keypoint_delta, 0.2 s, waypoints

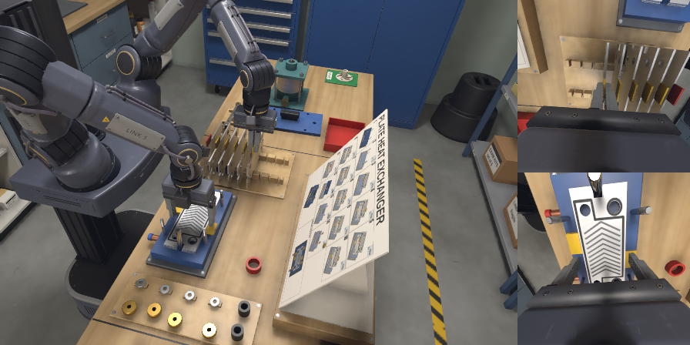R -139 692 590, 0 100 1, 97 1 -24, 92. L 13 646 818, 0 100 0, -97 0 24, 3. Base. Camera 756, 3 67 74, 100 -4 0

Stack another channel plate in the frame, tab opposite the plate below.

R499459502502500498502498498 L500456500504501498495501500 B501501499
